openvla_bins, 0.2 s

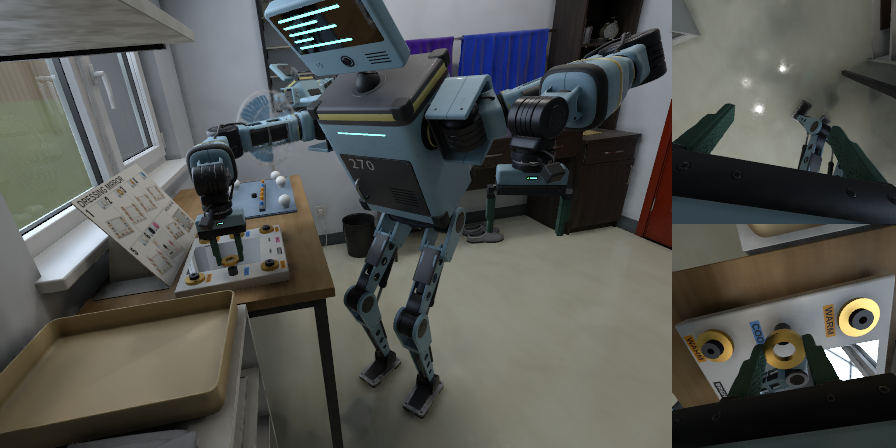R -271 87 892, 9 91 39, -97 17 -17, 43. L 368 6 683, 10 92 39, -94 -4 34, 110. Base. Camera 474, -9 -92 -39

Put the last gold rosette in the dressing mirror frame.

130 132 126 128 128 128 87 128 128 128 128 128 128 255 128 128 128
